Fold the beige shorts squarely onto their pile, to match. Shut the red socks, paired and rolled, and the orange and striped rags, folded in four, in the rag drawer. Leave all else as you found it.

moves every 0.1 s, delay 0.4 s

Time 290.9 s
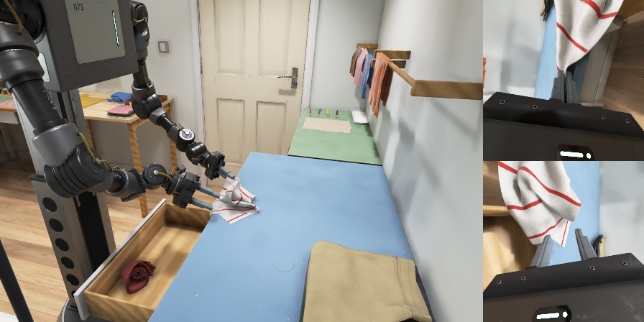C526 R475645468589545509545411499042e402587406 L492652521573525437473596507002e395594585

R488516502
R492512501
hold
R499501500
hold
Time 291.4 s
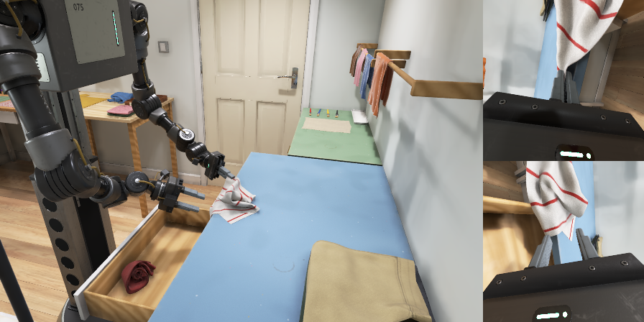C526 R465648468591540511541409498045e397589408 L492652521573525437473596507002e394594585

hold
hold
R504505500500500498504
R509510500499501495507
R512512501499501493500
R512511501499501493500
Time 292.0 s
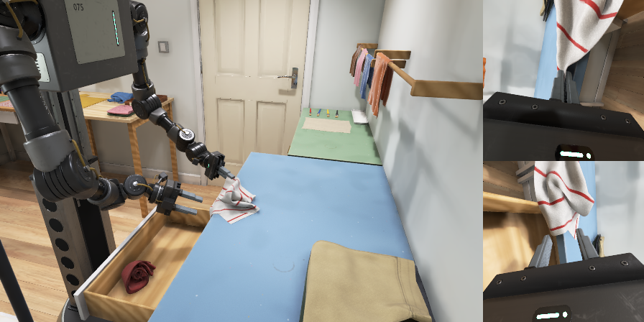C526 R464651469591540510541409498045e394591410 L492652521573525437473596507002e394594585

R512510500499501494500
R512509500499501494500
R512508500
R512509500500500498503
R513507500
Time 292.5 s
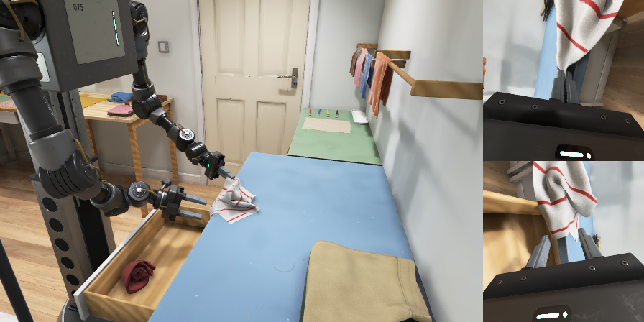C526 R469656469594532509532405499052e393593419 L492652521573525437473596507002e394594585

R513506501
R513502500
R512499500
R508496499
R503494500
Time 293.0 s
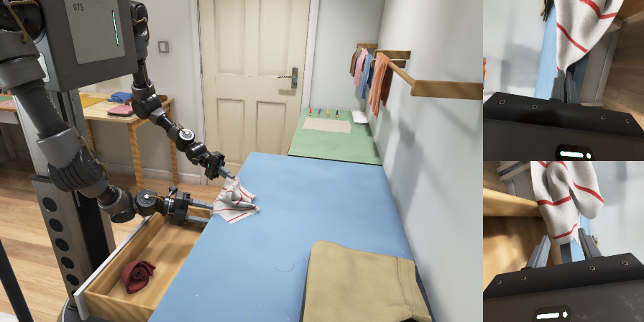C526 R475659469596527508527404499055e393594428 L492652521573525437473596507002e394594585

R498494500
R495495501
R494495501
R494494501
R495493500e504498491
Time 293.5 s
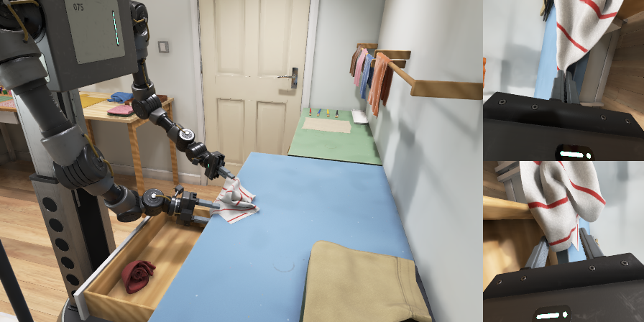C526 R479658469596527508527404499055e395593427 L492652521573525437473596507002e394594585

R495492500e505497490
R497491500e504497490
R498490500e502497491
R500491500
R502493500
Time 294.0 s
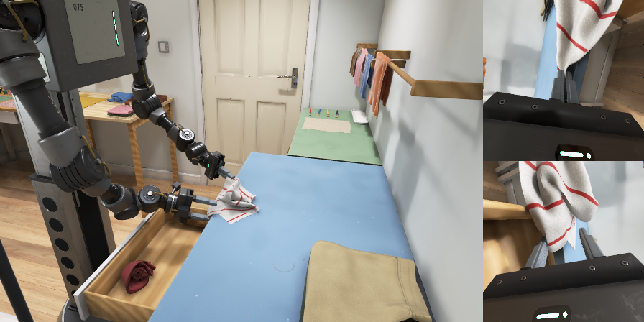C526 R476655469596527508528404500055e396592423 L492652521573525437473596507002e394595585

R502496500
R501498500500500500500
hold
hold
hold
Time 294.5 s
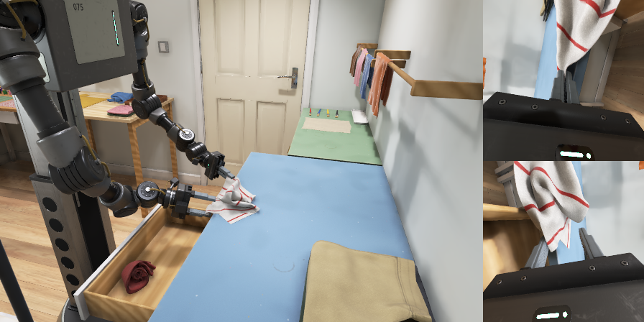C526 R476651469596527508527404500055e397592420 L492652521573525437473596507002e394594585

hold
R497500500500500500495
R493500499
R489499499
R488498499
R488497499
R490496499
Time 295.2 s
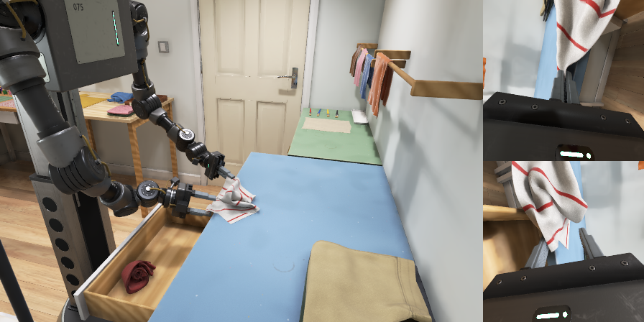C526 R476651469596527508527404500055e397592420 L492652521573525437473596507002e394594585

R492494499e492502493
R494493500e492502493
Re494501496
R499498500
hold
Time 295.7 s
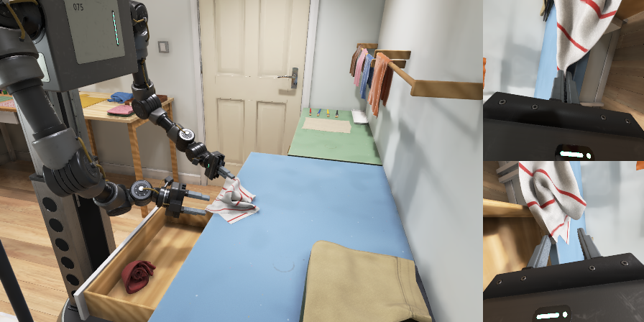C526 R470650469596528508528404500050e394592417 L492652521573525437473596507002e394594585

hold
hold
hold
hold
hold
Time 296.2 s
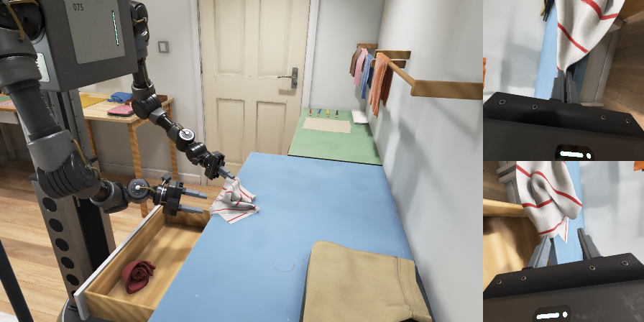C526 R469648469596527508528404500050e392593416 L492652521573525437473596507002e394594585

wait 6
L499492497500500498500
L497484495500500497500
L496476492499500497500
L496472491499500496500
L496468490498500495500
L495466490498500495500
L495464489498501495500e486498500
